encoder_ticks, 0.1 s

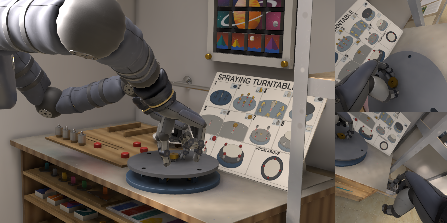R joints 98 70 -117 132 -138 56 -110, 452 -239 152, 0 0 -100, 99 17 0, 36, tips 15 12 124, 15 81 125, 6 44 74, -10 40 66, -21 39 59. L joints 35 24 -48 103 19 -79 40, 549 78 70, -1 -1 -100, -98 19 1, 34, tips 15 -22 125, 24 -71 126, 6 -71 125, -10 -40 66, -22 -39 59. Torso joints 710. Base. Camera 46 -1277 461, 33 93 -18, 94 -34 1
3162,2839,714,3551,481,2680,799,36,15,12,124,15,81,125,6,44,74,-10,40,66,-21,39,59,2446,2316,1500,3222,2265,1144,2507,34,15,-22,125,24,-71,126,6,-71,125,-10,-40,66,-22,-39,59,710,0,0,2048

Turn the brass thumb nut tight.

3163,2840,714,3551,482,2680,798,36,14,12,124,15,82,125,6,44,74,-10,40,66,-21,39,60,2435,2217,1502,3194,2074,963,2747,32,15,-25,125,24,-68,126,6,-69,125,-10,-40,65,-22,-39,59,709,0,0,2048
